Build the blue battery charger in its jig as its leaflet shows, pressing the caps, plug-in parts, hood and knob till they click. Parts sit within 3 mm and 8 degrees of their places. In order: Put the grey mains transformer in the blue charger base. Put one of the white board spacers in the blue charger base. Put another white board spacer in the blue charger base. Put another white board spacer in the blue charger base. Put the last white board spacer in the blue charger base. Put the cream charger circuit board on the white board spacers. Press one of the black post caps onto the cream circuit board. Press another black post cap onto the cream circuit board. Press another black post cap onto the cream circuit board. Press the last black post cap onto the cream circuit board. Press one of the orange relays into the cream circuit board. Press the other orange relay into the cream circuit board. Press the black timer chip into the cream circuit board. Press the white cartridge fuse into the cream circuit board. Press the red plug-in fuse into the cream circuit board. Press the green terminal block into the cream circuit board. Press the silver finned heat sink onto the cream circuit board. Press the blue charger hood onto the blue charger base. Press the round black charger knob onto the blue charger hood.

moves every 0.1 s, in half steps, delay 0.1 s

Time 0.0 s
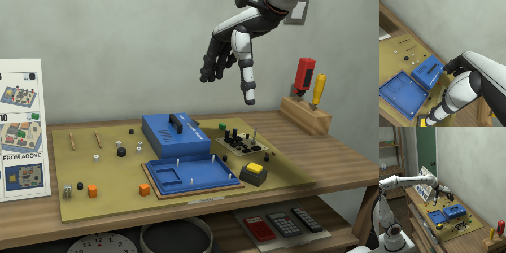C524 R532565455500600500448500586136t521485675i530648677m506649678r482650673l460647646e603488339

hold
B500505500
B501517500
B503532500
R495500496 B504545500
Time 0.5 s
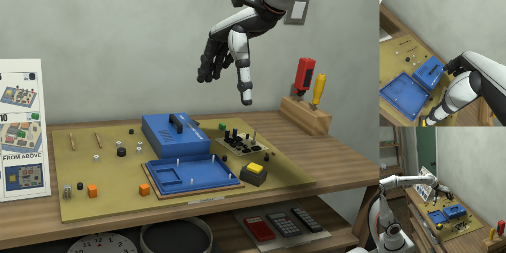C524 R524565451499600500448500586136t521485675i530648677m506649678r482650673l460647646e596488336

B504551500
B504553500
B504548500
B503537501
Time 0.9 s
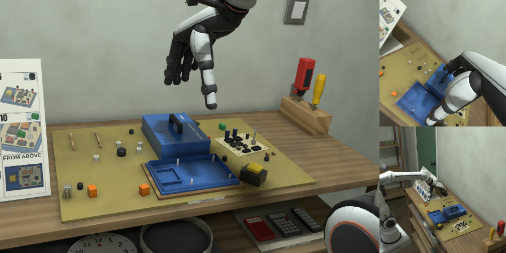C524 R504565441500600500448500585136t521484675i530648677m506649678r482650673l460647646e577489325

B502522501
hold
hold
hold
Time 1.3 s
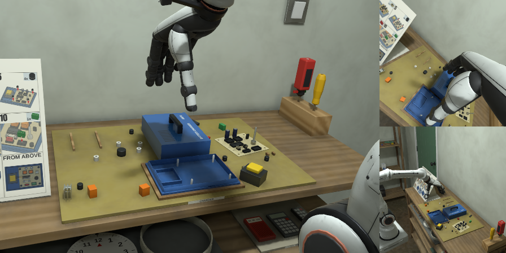C524 R501565439500600500448500585136t521484675i530648677m506649678r482650673l460647646e572488323

hold
hold
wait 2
R502502501
R500512500e500514500
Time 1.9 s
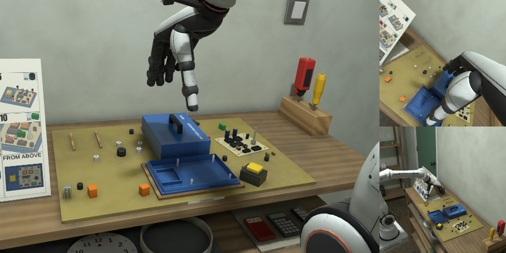C524 R501565439500600500448500585136t521484675i530648677m506649678r482650673l460647646e572488323

R501528498e500530500
R501544498e500540500
R502552501e499540502
R502546501e499540502
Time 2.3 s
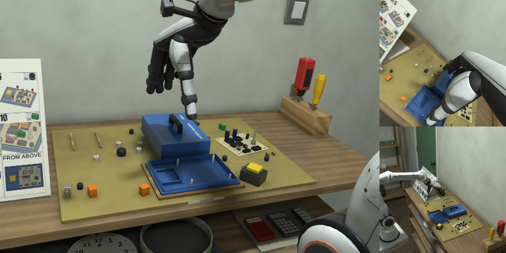C524 R501572439500600500448500585136t521484675i530648677m506649678r482650673l460647646e572496323

R502536501e500540500
R501536498e501542498
R501540498e500542500
R500532500e500542500
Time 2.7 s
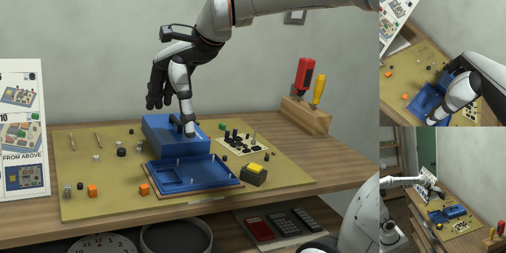C524 R501582439500600500448500585136t521484675i530648677m506649678r482650673l460647646e572505323

R502518501e501532498
hold
hold
R500500500
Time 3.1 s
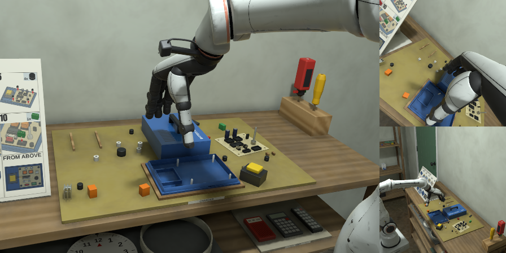C524 R501585439500600500448500585136t521484675i530648677m506649678r482650673l460647646e572509323

hold
hold
hold
Ri501500500m501500500r500485502l500497502
Ri503500500m502500500r501441491l502469509
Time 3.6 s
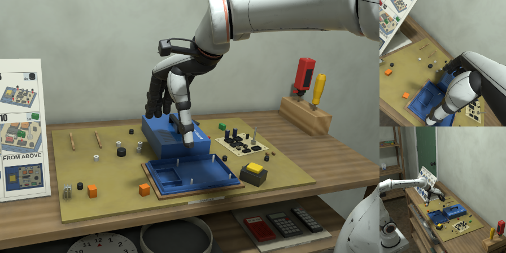C524 R501585439500600500448500585136t521485675i530648677m506649678r482645673l460646646e572509323

Ri503500500m503500500r502417458l509424494
Rr503433425l510416454
Rr502472437l506450436
Rr501496469l501488453
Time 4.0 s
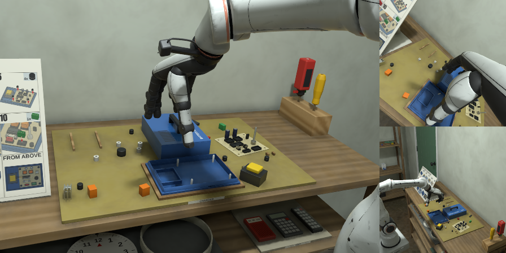C524 R501585439500600500448500585136t521484675i533648677m509649678r485556603l470553606e572509323

Rr501500493l500502480
Ri501498501r500500497l501501494
R508502501500506500500t500506501i501491501m500494500l501501496
R518504503500518500500t500511502i500486501m500488500
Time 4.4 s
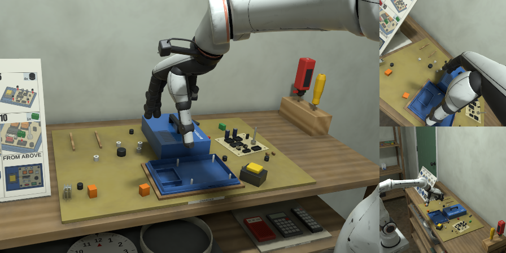C524 R501585439500600500448500586136t521485675i534647678m509649678r486557594l470555586e572509323

R526508504500530500500t500512501i500489500m500488500
R533510504500538500500t500512500i500490500m500488500
R539512504501546498500t500510500i500489500m500488500
R542512503501550498500t500511500i500489500m500488500
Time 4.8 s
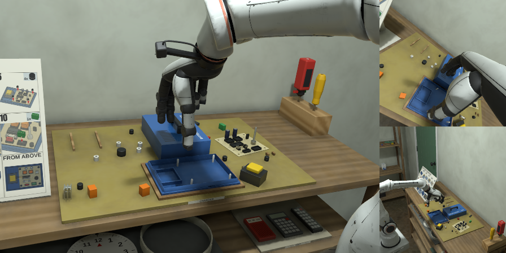C524 R507587440499600500471500596109t522501677i534630678m509633678r486557594l470556585e574510321

R539512504501552498500t500511500i500490500m500488500
R537512504499552497500t500510500i500489500m500488500
R536512505499554497500t500510500i500489500m500488500
R536512505501554498500t500510500i500496500m500490500
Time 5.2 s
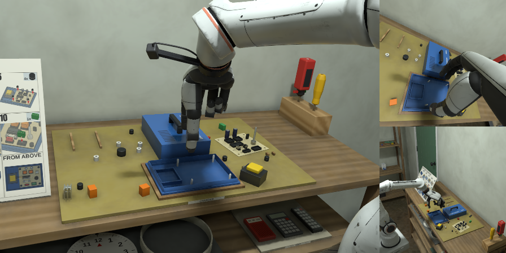C524 R517590441498600500515500599077t522515677i534613678m509614678r486557594l470556584e574509322

R535512505501552498500t500510500i500495500m500495500
R535512505500552496500t500501500
R535510505497552497500t500509499i500491499m500494499r500501497l501500498
R533510504499552497500t500502500i500499500m500499500r501500500l501500500
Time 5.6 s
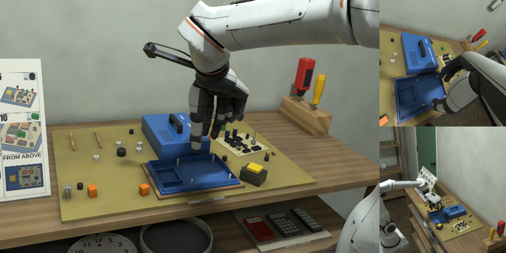C524 R523592442499600501548500588065t522523677i534608678m509609678r486557593l470556584e571508328

R533510504499554497500t500509499i500497499m500496499r500500499l500500499
R533512504499554497500t500498500i500503500m500502500r500500502l500500501
R533512504497554497500
R533512504497552497500
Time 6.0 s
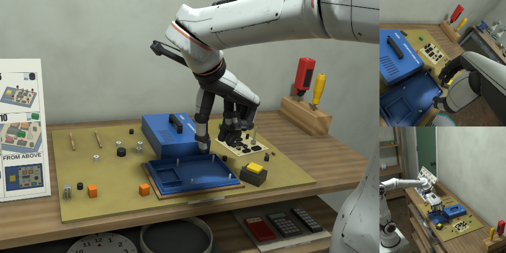C524 R531595443499600501582501558059t522527676i534607678m509607677r486557593l470556584e565508336

R533510504499552497500
R533510504498552499500
R535512505498552499500
R537512504499554497500
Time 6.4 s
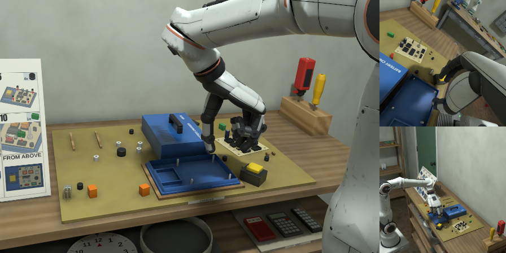C524 R539597444499600501598501522061t522526676i534608678m509608677r486557594l470556584e559508345

R535512503499554497500
R535512505498552499500
R539514504498552499500
R539514504498552499500
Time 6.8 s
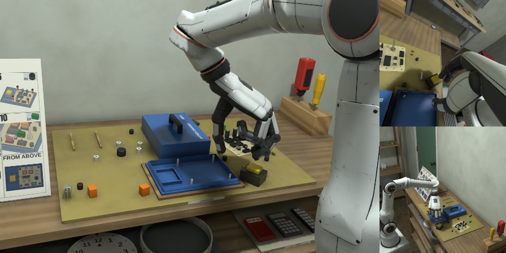C524 R545600445499600501599501486061t522525676i534608678m509608677r486557594l470556584e556510355

R539514504498548499500
R537514504498544499500
R529512503498536499500
R521512502500526500500
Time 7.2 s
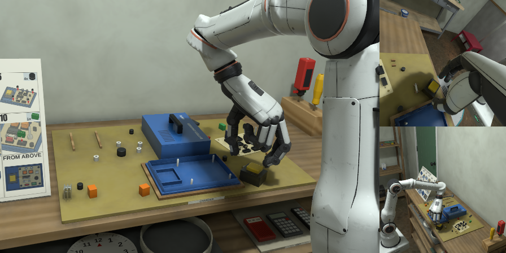C524 R554603446500600500587500450061t522525676i534608678m509608677r486557594l470556584e555512363

R513508501500514500500
R506502500
hold
R501498498501500498500
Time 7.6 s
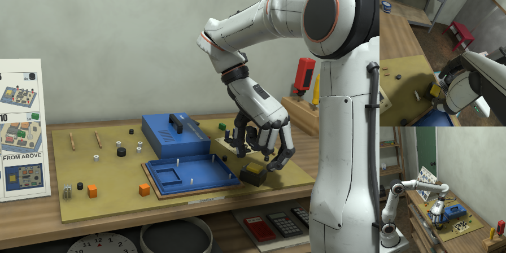C524 R556605446500600500583500444061t522525676i534608678m509608677r486557594l470556584e555513365

hold
R501500498500500500500
R497506501
R493516506500502500500
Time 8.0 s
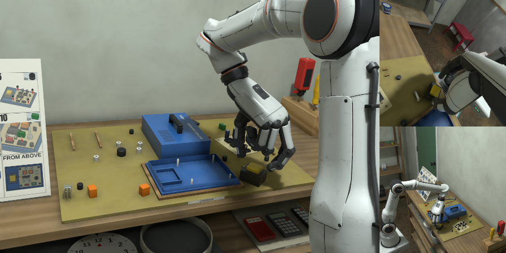C524 R556605446500600500583500444061t522525676i534608678m509608677r486557594l470556584e555513365

R493522506503504499500
R499528502503504499500
R501526498
R501522498
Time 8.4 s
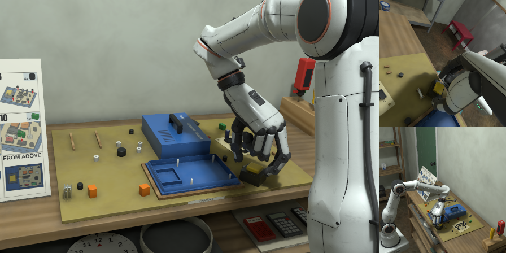C524 R555610447501600501582500442061t522525676i534608678m509608677r486557594l470556584e554514368

R501516498
R501514498
R501508498
hold
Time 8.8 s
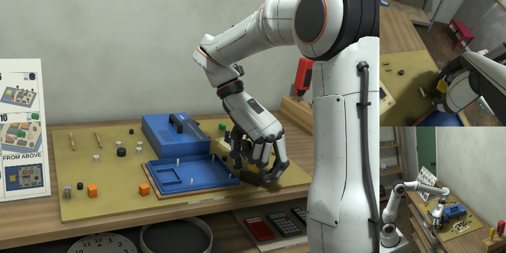C524 R555614447501600501582500442061t522525676i534608678m509608677r486557594l470556584e554514369

hold
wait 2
R503498499
hold
hold
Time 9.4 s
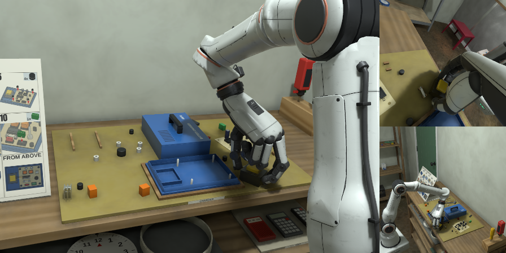C524 R555614447501600501582500442061t522526676i534608678m509608677r486557594l470556584e554514369

Rt500501500
Rt500505500i500495500m500496500
hold
Rt500504500i500495500m500496500
Rt500504500i500501500m500501500
hold
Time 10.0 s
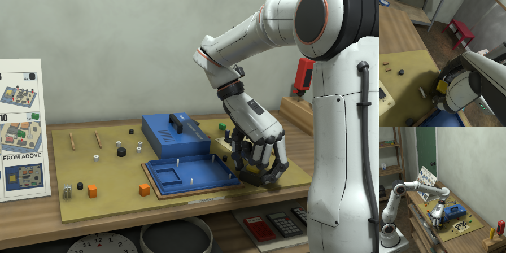C524 R555614447501600501582500442053t522532677i534606678m509606678r486557594l470556584e554514369

Ri500497500m500498500
Rt501513497i499491498m500492498r500501496l500500497
Rt501523495i499486498m500487497r500500496l501500496
Rt502525493i499486497m500487496r500500496l501501496
Rt502526494i499486498m500487497r500500496l501501496
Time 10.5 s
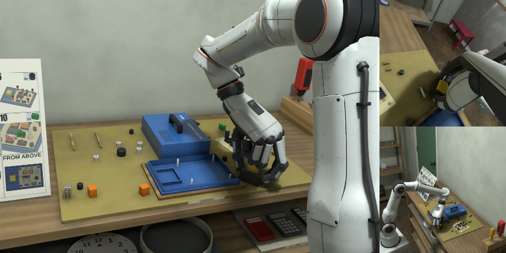C524 R555614447501600501582500442049t522533676i534603678m509603677r486557590l470556581e554514369

Ri498486497r500500496
Rr500501496l501501497
Rt502526493r500501496l500501497
R501494498
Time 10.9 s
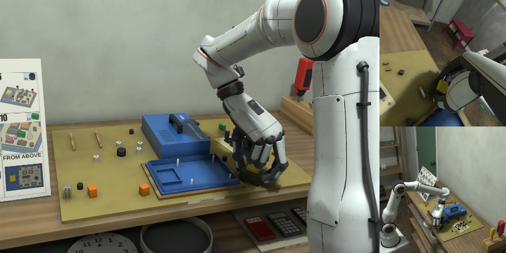C524 R555614447501600501582500442048t522533676i534603678m509603678r486558585l470558576e554514369

R501490498m499487496r499501496l500501497
R503476497500502500500
R501462498500506500500
R484454496500510500500r500502498l500501498
